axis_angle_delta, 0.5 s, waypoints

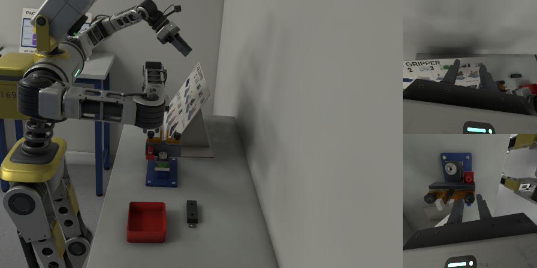R 347 56 170, 0 0 -100, -98 -22 0, 30. L 462 297 390, 75 -18 -64, -24 -97 0, 45. Base. Camera 391 -1369 821, 8 90 -42, 100 -5 8

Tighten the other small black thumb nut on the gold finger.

right position: 0.0 0.0 0.0; rotation: 0.00 0.00 1.00 62.2
left position: 0.0 0.0 0.0
base: 0.0 0.0 0.0
